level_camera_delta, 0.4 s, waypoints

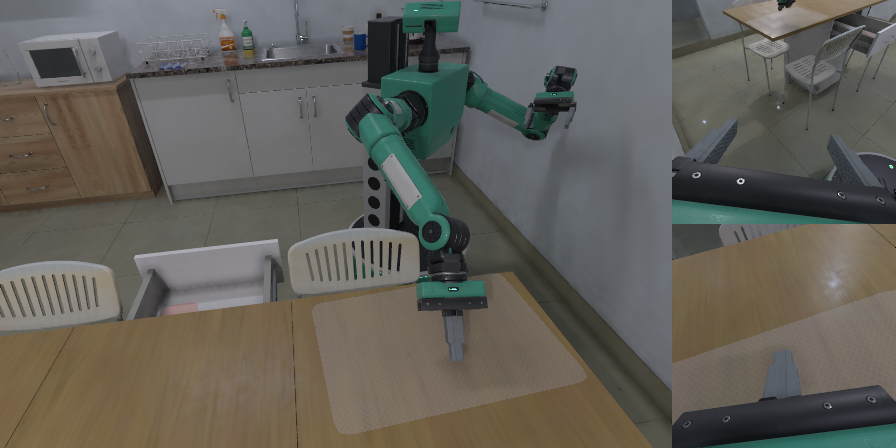R 177 555 433, -1 67 -74, -100 -2 -1, 0. L 665 450 1241, -46 51 -73, -78 15 61, 110. Camera 1347, -3 54 84, 100 5 0

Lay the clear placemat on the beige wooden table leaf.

R500506501500500500501 L500506500500500500500
